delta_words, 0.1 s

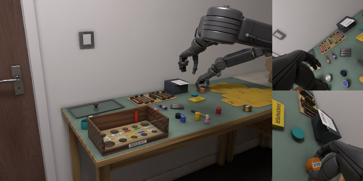R 443 475 1515, 4 99 13, -96 0 27, 30, tips 13 19 104, 20 61 105, 5 62 105, -8 34 52, -18 33 47. L 235 240 1041, -1 100 0, 63 0 -77, 42, tips 13 -11 105, 20 -65 106, 5 -66 105, -8 -33 56, -18 -33 50. Base. Camera 500, 0 31 95, 100 0 0

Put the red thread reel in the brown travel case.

R up 15 tipaway 0 close 15t500509499i499496499m500495499r500500498l501500499 L right 46 down 42 away 25 cw 3 tipright 1 close 6t500496500i500502500m500503500r500500500l500500500 B500500500
